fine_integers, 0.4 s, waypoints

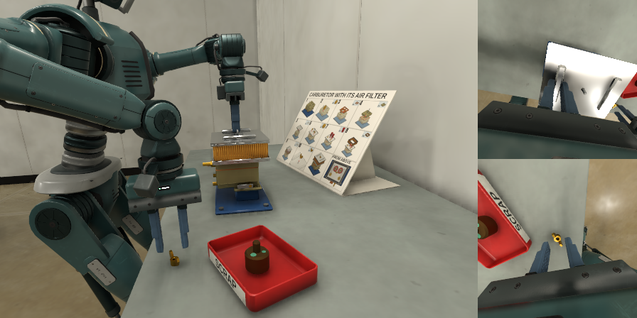R 248 -391 44, 1 0 -100, -99 -17 -1, 30. L 389 -62 188, 0 -1 -100, 0 -100 1, 13. Base. Camera 342 -826 295, 6 97 -25, 100 -8 -5
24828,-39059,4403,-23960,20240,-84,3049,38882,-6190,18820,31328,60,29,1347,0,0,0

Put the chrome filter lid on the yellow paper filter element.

24828,-39059,3003,-23961,20240,-82,3049,38931,-6151,18768,31322,178,-35,2847,44,-11,0
